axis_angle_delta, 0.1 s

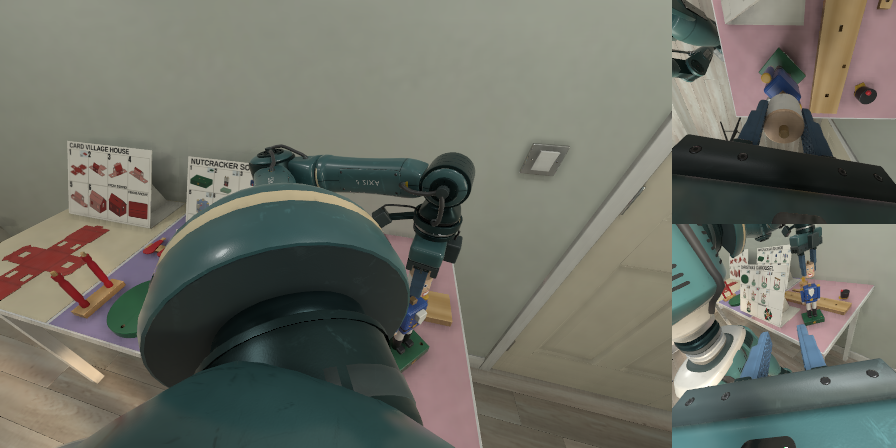R 295 -103 327, -26 93 -26, 96 27 -1, 34. L 287 340 249, 0 0 -100, 67 74 0, 41. Base. Head 74 37. Camera 53 83 618, 22 77 -61, 96 -27 0

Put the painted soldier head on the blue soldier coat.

right position: 0.0 0.0 0.0
left position: 0.0 0.0 -0.3; rotation: 0.40 -0.09 -0.91 0.1; gripper: 3.1
base: 0.0 0.0 0.0
head: -0.1 0.0
